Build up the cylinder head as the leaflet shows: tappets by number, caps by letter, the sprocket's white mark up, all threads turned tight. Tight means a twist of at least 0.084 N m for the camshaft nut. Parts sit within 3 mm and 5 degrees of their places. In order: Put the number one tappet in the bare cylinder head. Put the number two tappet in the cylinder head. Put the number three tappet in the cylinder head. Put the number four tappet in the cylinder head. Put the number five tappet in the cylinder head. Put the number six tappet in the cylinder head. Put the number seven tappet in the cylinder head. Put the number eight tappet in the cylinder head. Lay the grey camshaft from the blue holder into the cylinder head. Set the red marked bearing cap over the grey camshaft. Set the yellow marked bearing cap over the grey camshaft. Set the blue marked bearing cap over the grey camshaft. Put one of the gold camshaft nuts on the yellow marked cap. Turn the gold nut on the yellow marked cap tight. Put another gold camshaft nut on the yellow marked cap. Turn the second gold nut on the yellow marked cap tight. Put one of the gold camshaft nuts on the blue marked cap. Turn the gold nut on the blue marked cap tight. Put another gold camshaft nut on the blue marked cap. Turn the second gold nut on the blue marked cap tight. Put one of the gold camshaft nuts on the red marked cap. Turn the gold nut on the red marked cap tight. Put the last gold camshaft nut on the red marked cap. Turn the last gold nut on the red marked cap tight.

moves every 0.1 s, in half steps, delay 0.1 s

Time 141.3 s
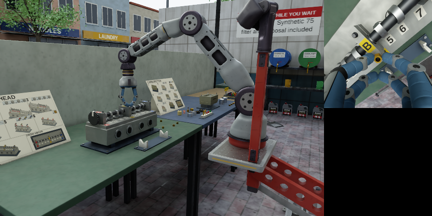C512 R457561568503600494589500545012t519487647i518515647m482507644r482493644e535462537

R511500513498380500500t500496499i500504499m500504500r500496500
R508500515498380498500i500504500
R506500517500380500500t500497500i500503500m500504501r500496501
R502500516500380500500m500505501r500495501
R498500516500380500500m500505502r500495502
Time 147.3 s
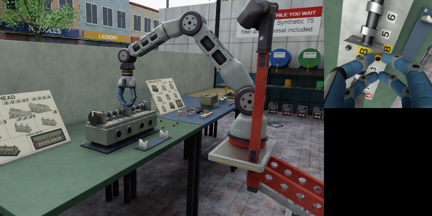C512 R454562568498600493597500476009t519488646i518513647m482506644r482493644e535462538

R512500501500408500500t500499500i500499500m500499500r500501500
R516500502500380500500i500501500m500501500r500499500
R517500506500378500500
R515500508498378500500t500499500i500501500m500502500r500498500
R513500511498378500500t500499500
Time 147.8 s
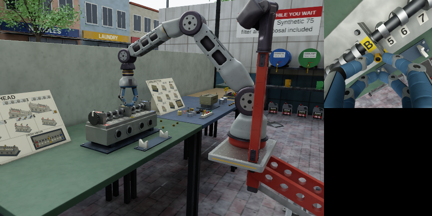C512 R457562568504600495584500555013t519486646i518515647m482508644r482492644e535462537

R509500513500380500500t500497500i500503499m500503500r500497500
R508500515500380500500
R504500518500378500500t500498500i500502500m500505501r500495501
R500500518498378500500m500506502r500494502
R496500517498378500500m500506502
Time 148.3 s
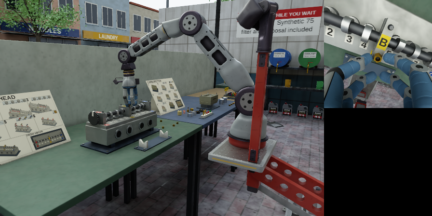C512 R459562572507600501495500600018t519483646i518517646m482512645r482488645e535462537

R494500515500380500500r500496501
R491500513500380500500
R487500511500380500500
R485500510500378500500m500501500
R485500506500378500500
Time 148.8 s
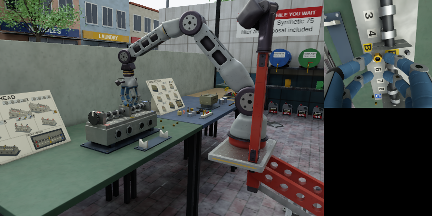C512 R457562576503600506411500546018t519483646i518517647m482516646r482483646e535462537

R482500502498378500500
R482500498498378500500
R483500494500380500500
R487500489500380500500
R489500489500378500500
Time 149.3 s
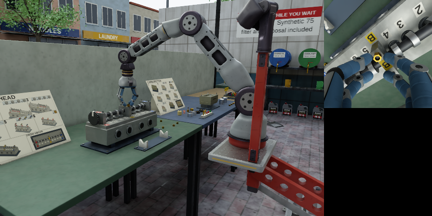C512 R452562576497600506416500446018t519483646i518517647m482517646r482483646e535462537

R491500489498378500500
R492500485498378500500
R496500482500380500500
R500500482500380500500
R502500484500386500500t500501500i500498499m500499500r500501500
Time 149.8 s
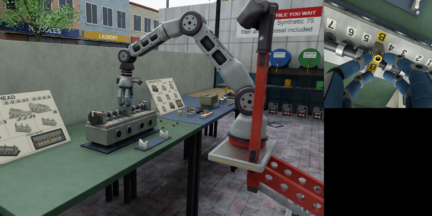C512 R451561572493600500504500400018t519483646i518517647m482517646r482483646e535462537

R503500492498424500500t500504500i500494499m500496500r500504500
Ri500495500
R500500500500494500500t500504500i500496500m500496500r500504500
Rt500504500i500501500m500495500r500504500
Rt500501499i500496498m500497499r500502499
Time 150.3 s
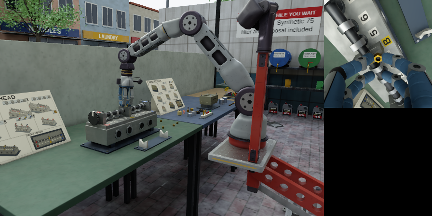C512 R451561570494600497547500412011t519487646i518514647m482513646r482487646e535462537

Rt500504498i500491496m500493497r500506497
Rt500505498i500488496m500493497r500507497
R500500502500508500500t500506498r500507498
R499500506500546500500r500504499
R497500512500590500500
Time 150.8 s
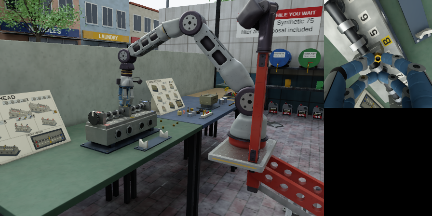C512 R451562570494600497543500410009t519488646i518513646m482507644r482493644e535462537

R498500516500616500500
R500500518502620500500i500491497
R504500518502622500500
R508500515500622500500
R511500513500622500500
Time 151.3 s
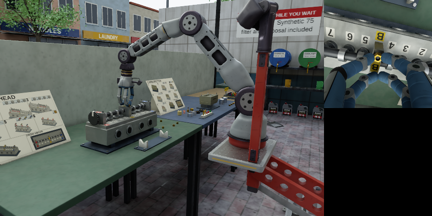C512 R451562574494600504448500414009t519488646i518512646m482507644r482493644e535462537

R513500511500620500500
R515500506502620500500
R517500504502622500500
R518500500500622500500
R518500498500622500500
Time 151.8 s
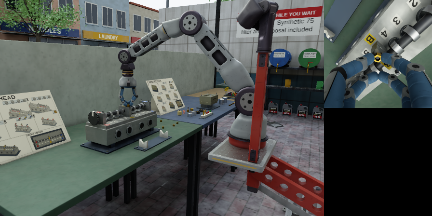C512 R455562576500600507400500502009t519487646i518512646m482507644r482493644e535462537

R515500494500622500500
R513500491500622500500
R511500487500622500500
R508500485500620500500
R504500483500620500500
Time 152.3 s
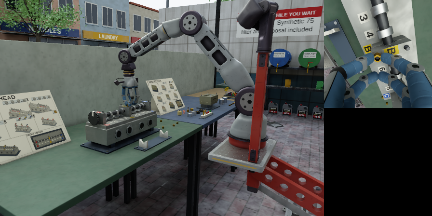C512 R459562574506600503451500587009t519487646i518512646m482507644r482493644e535462538

R502500484500622500500
R498502482500622498500
R494500483500622498500
R490500485502620500500
R489500487502620500500
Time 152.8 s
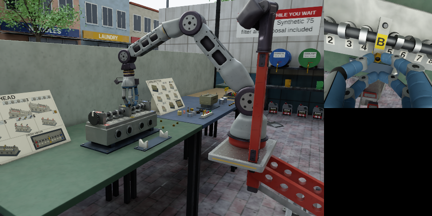C512 R459562570506600496551500586009t518487646i518512647m482507644r482493644e535462538

R487502489500622500500
R483502494500622500500
R483500496500622500500
R484500500500614500500
R490500501500574500500
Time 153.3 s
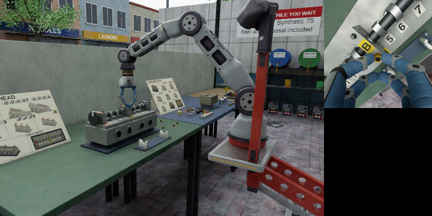C512 R455562568500600493600500499009t518488646i518513647m482507644r482493644e535462538

R496502500500530500500
hold
R500500500500500500500
hold
R502500500500476500500t500503498i500495498m500498499r500501499
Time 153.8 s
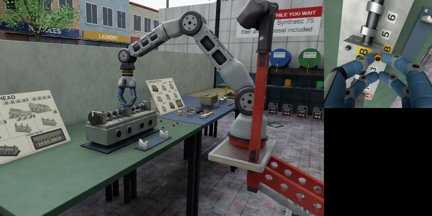C512 R454562568498600493597500476009t518488646i518513647m482507644r482493644e535462538

R510500499500430500500t500500499i500499500m500499500r500501500
R514500500500394500500t500499500i500501500m500501500r500499500
R517500504500380500500
R515500508500378500500t500499501i500501500m500502500r500499500
R513500511500378500500t500499500m500502500r500498500
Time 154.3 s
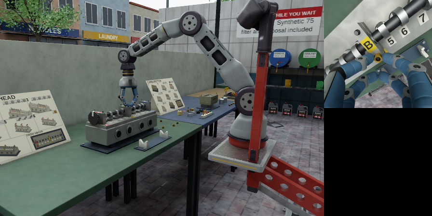C512 R457562569504600494584500555013t519486646i518515647m482508644r482492644e535462538

R511500513498378500500t500497500i500503499m500504500r500496500
R509500513498378500500t500497499m500503500
R506500517500378500500t500498500m500505501r500495501
R502500516500378500500i500501500m500505501r500495501
R498500516500378500500m500505502r500495502
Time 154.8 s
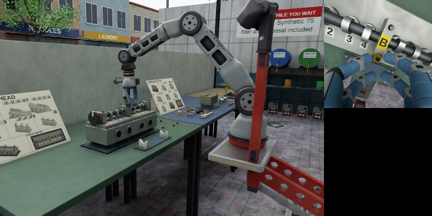C512 R459562572507600501494500600019t519483646i518518646m482513645r482487645e535462537

R494500515500378500500
R492500515500378500500m500502501r500497501
R487500513498378500500
R487500511498378500500m500501500
R485500508500378500500
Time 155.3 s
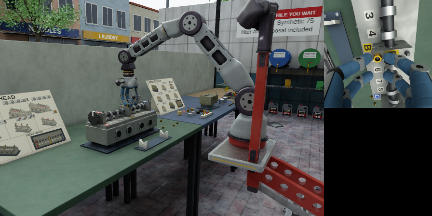C512 R457562576503600506410500544019t519483646i518518646m482517646r482483646e535462538

R484500502500378500500
R482500498500378500500
R483500496500380500500
R485500494500380500500
R487500489498378500500
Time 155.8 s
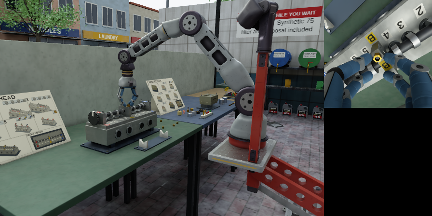C512 R452562575496600506417500445019t519483646i518518646m482517646r482482646e535462537

R489500487498378500500
R492500485500378500500
R494500485500378500500
R498500484500378500500
R502500484498378500500
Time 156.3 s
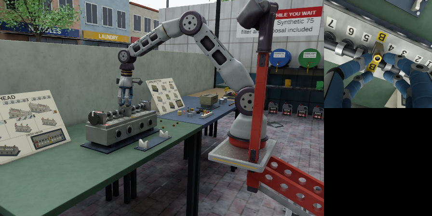C512 R450562572493600500507500400019t519483646i518518646m482517646r482482646e535462537

R504500485498402500500t500503500i500497500m500497500r500503500
R501500494500448500500t500505500i500496500m500495500r500504500
R500500498500484500500i500496500r500504500
Rt500505500i500495500m500495500r500504500
Rt500501500i500495500r500504500
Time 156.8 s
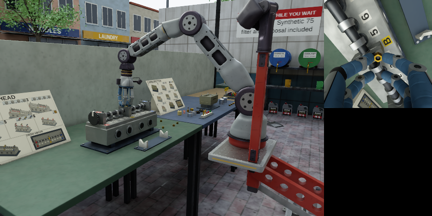C512 R451562570494600497549500413011t519487647i518514647m482512646r482486646e535462538

Rt500503498i500495498m500496498r500504498
Rt500506497i500491496m500492496r500508497
Rt500507497r500507497
R500500504500526500500i500490496m500494498
R497500510500570500500t500507498
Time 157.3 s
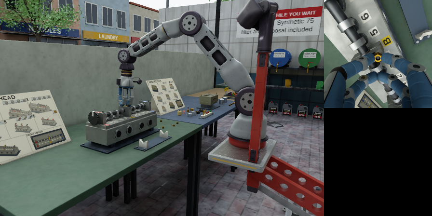C512 R451562570494600497544500410009t519488646i518513646m482506644r482493644e535462538

R498500514502606500500
R500500516502620500500
R504500516502622500500
R506500517500622500500
R510500515500622500500
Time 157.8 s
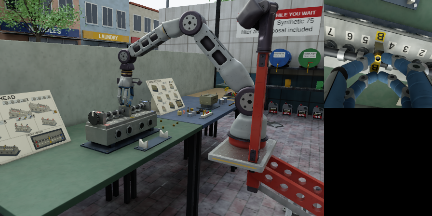C512 R451562574494600504450500413009t518488647i518512646m482506644r482493644e535462537

R513500513500622500500
R515500508500622500500
R515500504500622500500
R516500502502622500500
R516500498502622500500
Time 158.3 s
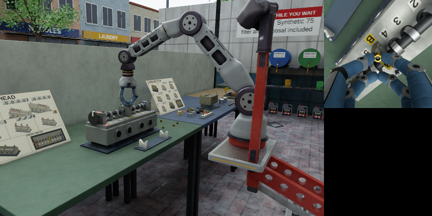C512 R455562576500600507400500500009t518488647i518512646m482506644r482493644e535462538

R515500494500622500500
R515500492500622500500
R513500489500622500500
R509500487502622500500
R506500485500622500500
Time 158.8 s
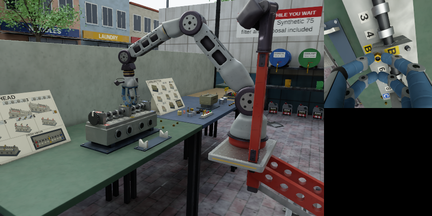C512 R459562574506600504450500587009t518488647i518512646m482506644r482493644e535462537

R502500484500622500500
R500500484500622500500
R496502482502622500500
R492502485502622500500
R488500485500622500500
